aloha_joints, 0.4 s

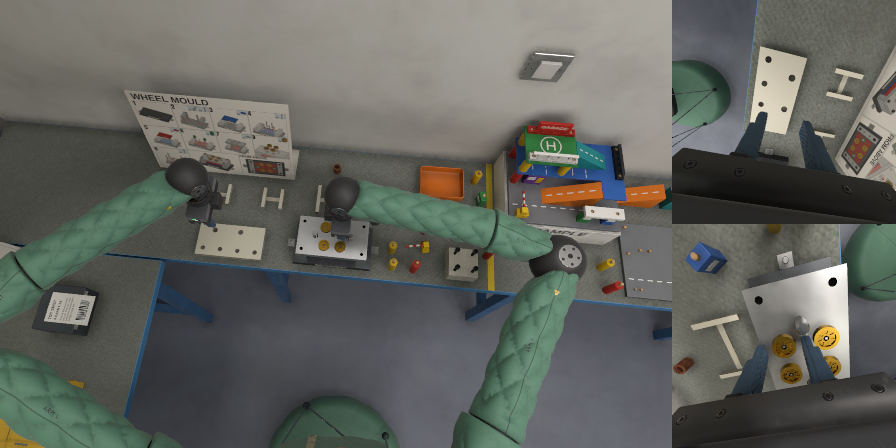R joints 94 33 -87 110 94 -93 -7, 700 -24 101, 0 0 -100, -99 11 0, 42. L joints 128 54 -123 112 -71 82 134, 710 309 171, 0 -1 -100, 99 -10 0, 42. Torso joints 498. Base. Camera 280 -7 1248, 35 0 -94, 0 -100 0
[2.234, 0.950, -2.138, 1.947, -1.232, 1.429, 2.333, 0.38, 1.638, 0.572, -1.519, 1.917, 1.646, -1.631, -0.114, 0.39, 0.498, 0.000, 0.000, 0.000]

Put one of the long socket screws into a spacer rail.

[2.234, 0.949, -2.138, 1.948, -1.232, 1.429, 2.334, 0.38, 1.675, 0.616, -1.497, 1.945, 1.692, -1.662, -0.235, 0.39, 0.498, 0.000, 0.000, 0.000]
